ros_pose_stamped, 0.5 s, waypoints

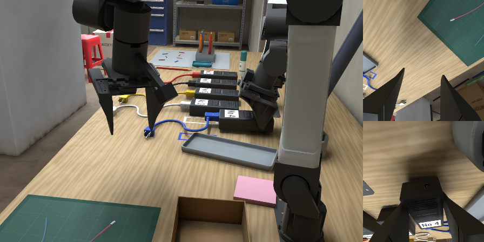R 91 -99 810, 31 -3 -95, -2 100 -3, 60. L 355 229 918, 15 -17 -98, 86 51 4, 68. Camera 205 775 1172, 10 -91 -40, -99 -12 3
right_pose: {position: {x: 0.0915, y: -0.0991, z: 0.8105}, orientation: {x: -0.012, y: 0.987, z: -0.015, w: 0.157}}
right_gripper: {position: 0.0598}
left_pose: {position: {x: 0.3545, y: 0.2292, z: 0.9181}, orientation: {x: 0.496, y: 0.861, z: -0.036, w: 0.105}}
left_gripper: {position: 0.0680}

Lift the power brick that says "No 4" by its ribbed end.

right_pose: {position: {x: 0.1050, y: -0.0778, z: 0.8809}, orientation: {x: -0.089, y: 0.983, z: 0.015, w: 0.162}}
right_gripper: {position: 0.0497}
left_pose: {position: {x: 0.3303, y: 0.2034, z: 0.9309}, orientation: {x: 0.601, y: 0.788, z: -0.068, w: 0.115}}
